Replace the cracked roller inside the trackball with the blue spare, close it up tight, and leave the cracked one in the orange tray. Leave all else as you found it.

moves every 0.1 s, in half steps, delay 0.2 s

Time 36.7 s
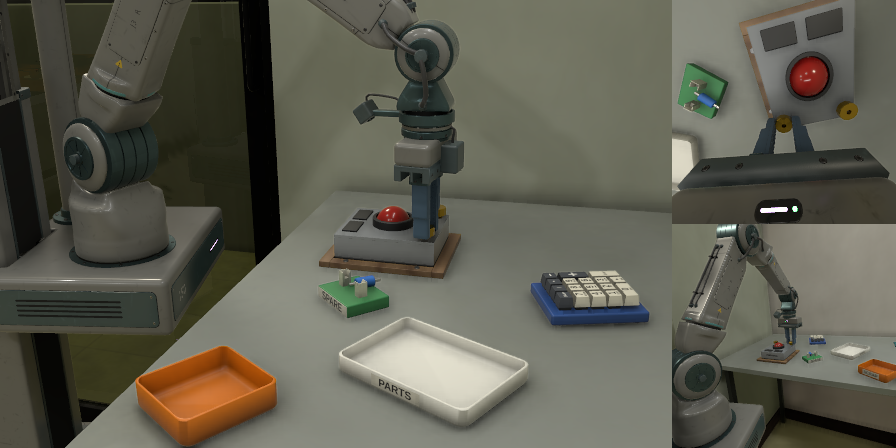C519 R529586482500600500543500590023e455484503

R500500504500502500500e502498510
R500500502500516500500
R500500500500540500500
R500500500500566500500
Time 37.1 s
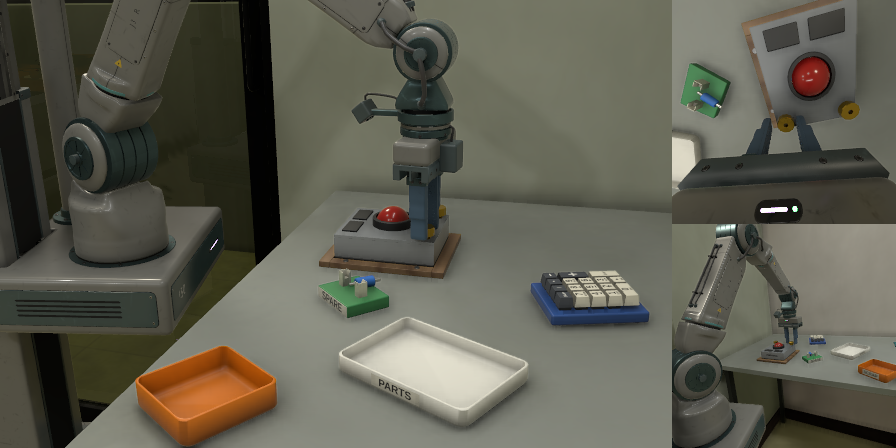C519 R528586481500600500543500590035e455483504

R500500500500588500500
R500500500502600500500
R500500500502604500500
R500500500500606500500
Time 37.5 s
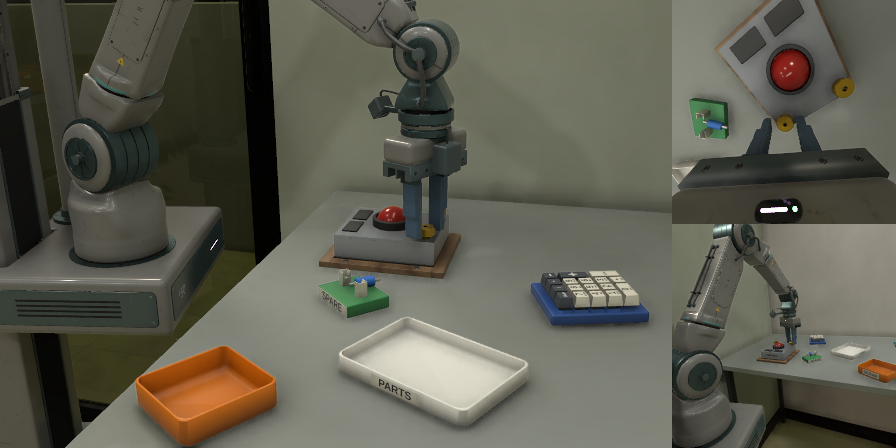C519 R528586481500600500579500561035e456483507

R500500500500606500500
R500500500500606500500
R500500500500606500500
R500500502500604500500
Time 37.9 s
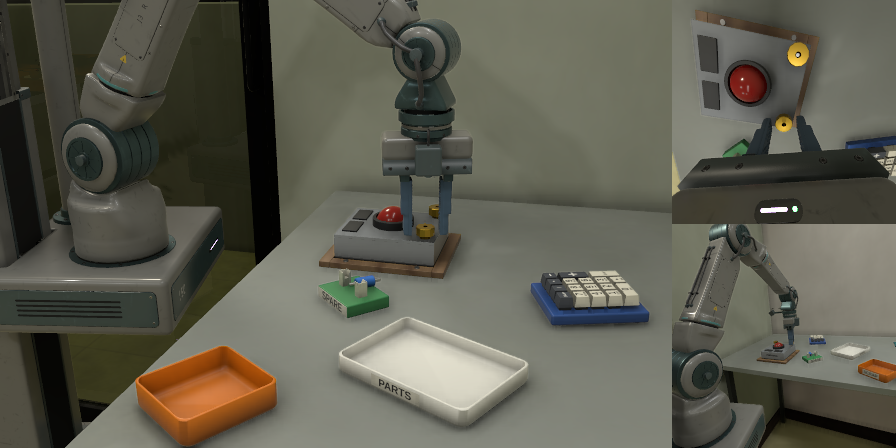C519 R529586481500600500599500487035e458483511

R498500500502604500500
R500500500502606500500
R500500500500606500500e511504525
R500500502500604500500
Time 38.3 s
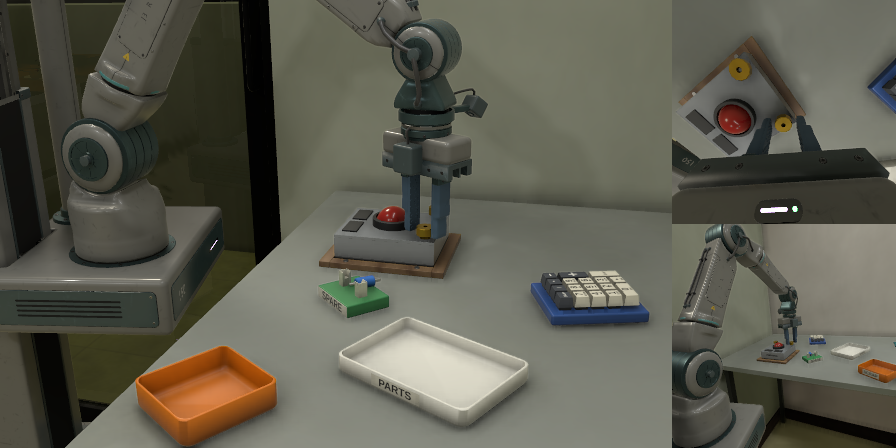C519 R528586481500600500560500420035e459483515

R500500502500604500500
R500500498500606500500
R500500500502606500500
R500500500502606500500
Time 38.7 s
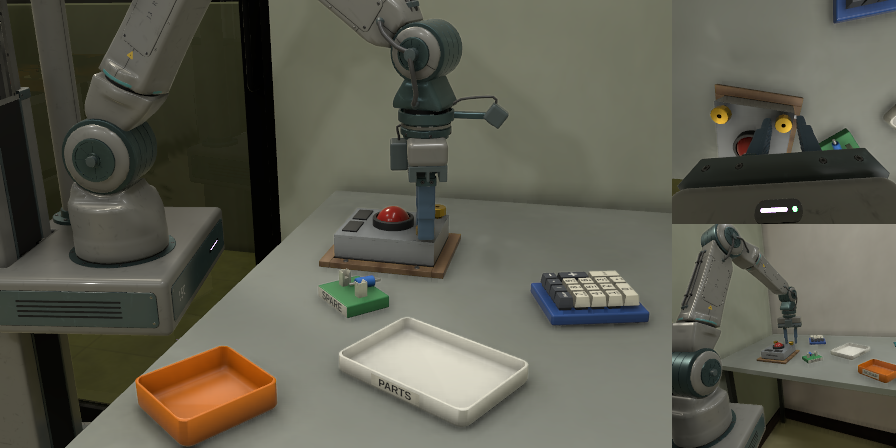C519 R528586481500600500494500400035e462484520

R500500500500606500500
R500500502500604500500
R500500500500604500500e513508529
R500500500502606500500
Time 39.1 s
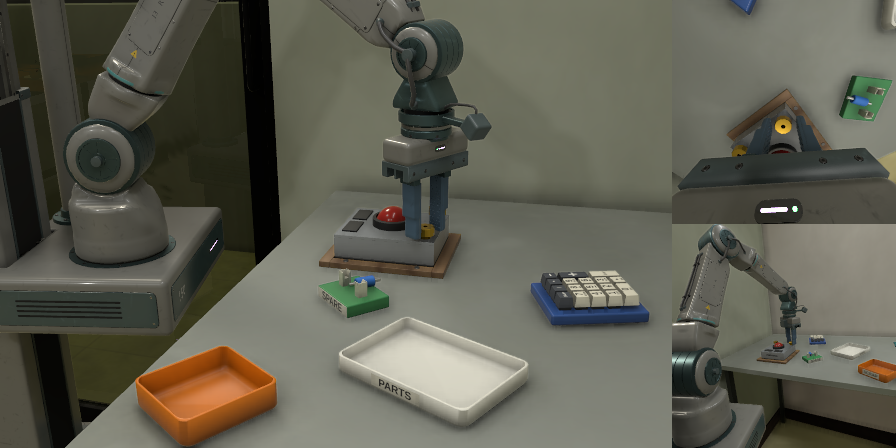C519 R528586481500600500424500435035e464485524

R500500502502606500500
R500500500500604500500
R500502500500604500500
R500502500500606500500
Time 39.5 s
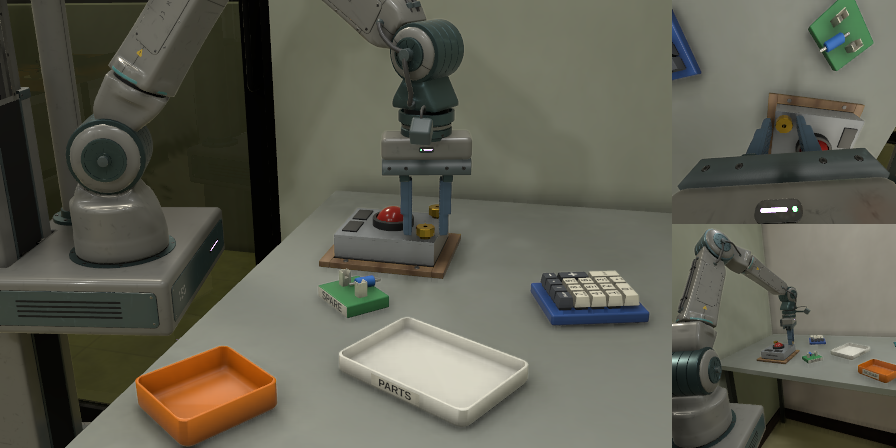C519 R528586481500600500400500509035e467487530

R500500500500606500500e520516533
R500500500500604500500
R500500500500604500500
R500500500502606500500
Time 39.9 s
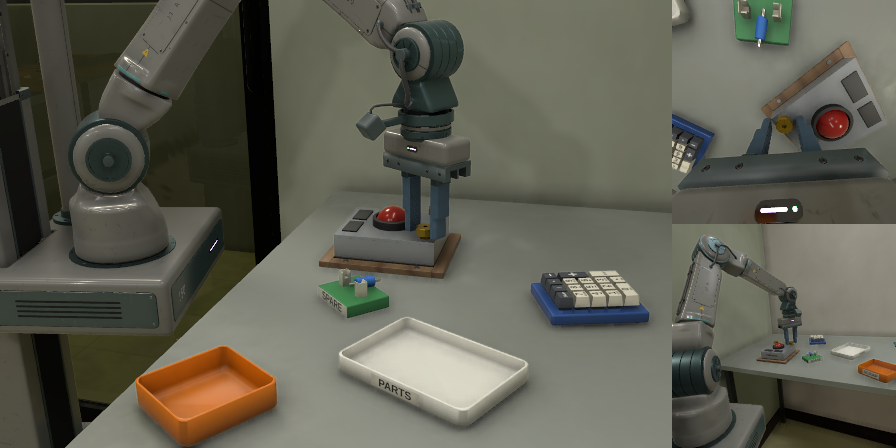C519 R528586481500600500437500578035e471490537

R500500502502606500500
R500500500500594500500
R500500500500578500500e519522529
R500502500500552500500
